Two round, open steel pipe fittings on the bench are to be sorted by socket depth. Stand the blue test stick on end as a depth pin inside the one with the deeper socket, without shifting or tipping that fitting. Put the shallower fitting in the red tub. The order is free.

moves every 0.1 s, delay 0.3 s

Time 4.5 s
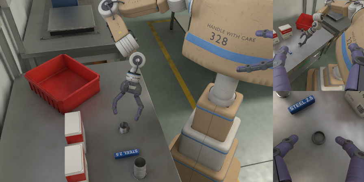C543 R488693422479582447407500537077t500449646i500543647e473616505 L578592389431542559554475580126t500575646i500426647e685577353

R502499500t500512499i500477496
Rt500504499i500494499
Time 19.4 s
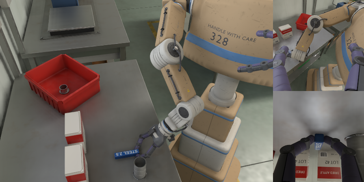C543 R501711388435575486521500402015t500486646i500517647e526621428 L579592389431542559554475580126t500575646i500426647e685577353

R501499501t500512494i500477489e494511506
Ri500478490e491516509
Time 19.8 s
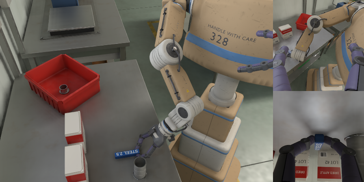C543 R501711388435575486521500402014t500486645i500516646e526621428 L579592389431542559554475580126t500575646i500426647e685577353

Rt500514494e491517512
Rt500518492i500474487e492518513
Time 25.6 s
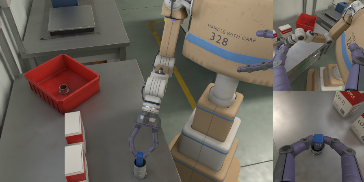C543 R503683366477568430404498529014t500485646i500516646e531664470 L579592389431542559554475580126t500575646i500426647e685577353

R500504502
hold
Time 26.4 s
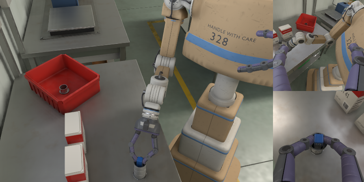C543 R503690366477568430404498529014t500485646i500516646e533665472 L579592389431542559554475580126t500575646i500426647e685577353

Rt500492500i500507500
Rt500481500i500519500
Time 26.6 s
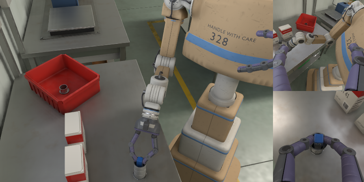C543 R503690366477568430404498529016t500484646i500516646e532665472 L579592389431542559554475580126t500575646i500426647e685577353

Ri500517500
hold
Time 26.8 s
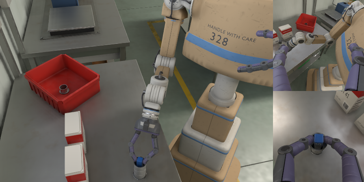C543 R503690366477568430404498529019t500482646i500518646e532665472 L579592389431542559554475580126t500575646i500426647e685577353

Rt500497500
Ri500501500
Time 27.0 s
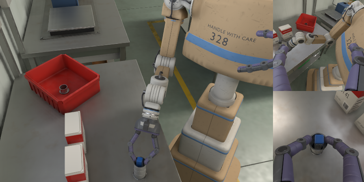C543 R503690366477568430404498529034t500474646i500524647e532665472 L579592389431542559554475580126t500575646i500426647e685577353

hold
R500497502
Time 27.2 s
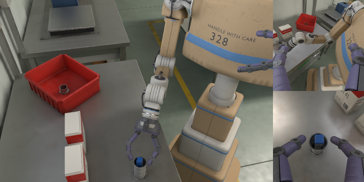C543 R503690366477568430404498529054t500464646i500535647e532665472 L579592389431542559554475580126t500575646i500426647e685577353

R500494503
R501490505
R502484509
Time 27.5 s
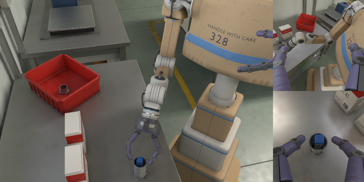C543 R503690366477568430404498529056t500464646i500536646e532665472 L579592389431542559554475580126t500575646i500426647e685577353

R504478515
R505473520
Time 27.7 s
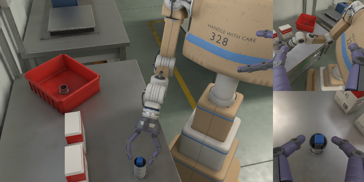C543 R503689366477568430404498529056t500464646i500536646e533665472 L579592389431542559554475580126t500575646i500426647e685577353

R507471523
R507472524
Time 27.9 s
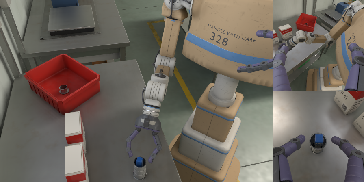C543 R504686368477568430404498529056t500464646i500536646e533666472 L579592389431542559554475580126t500575646i500426647e685577353

R506476521
R505483516
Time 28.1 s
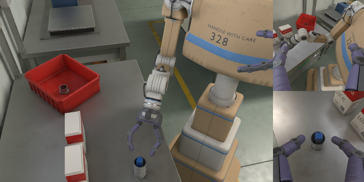C543 R505680372477568430404498529056t500464646i500536646e533666474 L579592389431542559554475580126t500575646i500426647e685577353

R502491509
hold
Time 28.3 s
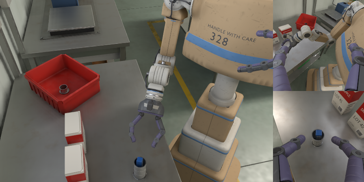C543 R506674377477568430404498529056t500464646i500536646e533667476 L579592389431542559554475580126t500575646i500426647e685577353

hold
hold
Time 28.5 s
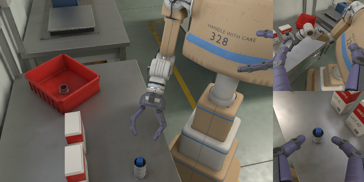C543 R508671380477568430404498529056t500464646i500536646e533667477 L579592389431542559554475580126t500575646i500426647e685577353

hold
hold
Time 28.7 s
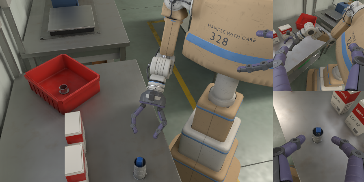C543 R508670380477568430404498529056t500464646i500536646e533667478 L579592389431542559554475580126t500575646i500426647e685577353

hold
hold
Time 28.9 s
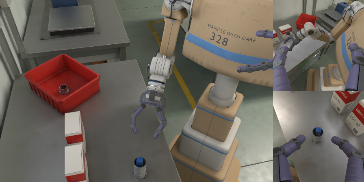C543 R508670380477568430404498529056t500464646i500536646e533667477 L579592389431542559554475580126t500575646i500426647e685577353

hold
hold
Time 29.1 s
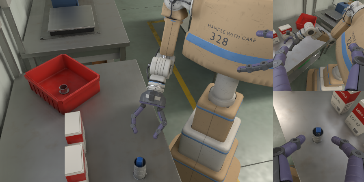C543 R508670380477568430404498529056t500464646i500536646e533667477 L579592389431542559554475580126t500575646i500426647e685577353

hold
hold
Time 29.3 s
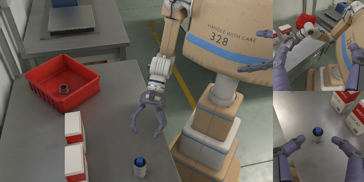C543 R508670380477568430404498529056t500464646i500536646e533667477 L579592389431542559554475580126t500575646i500426647e685577353

hold
hold
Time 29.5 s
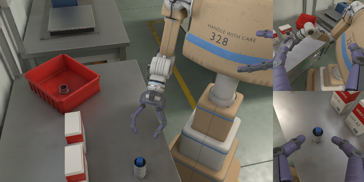C543 R508670380477568430404498529056t500464646i500536646e533667477 L579592389431542559554475580126t500575646i500426647e685577353

done
